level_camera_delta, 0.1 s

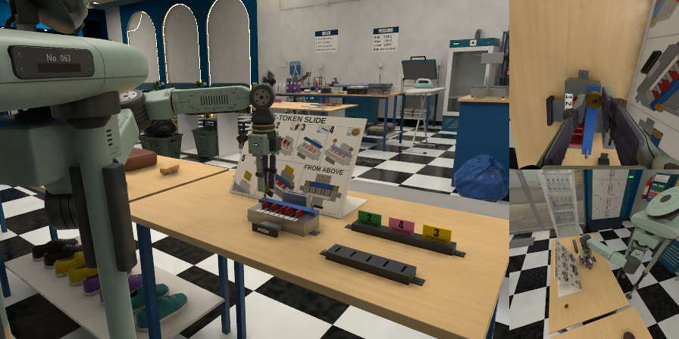R 21 319 1038, 0 100 0, 53 0 85, 25. Base. Camera 415, -1 26 97, 100 3 0

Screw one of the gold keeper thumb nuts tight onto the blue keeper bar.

R501504500500496500475
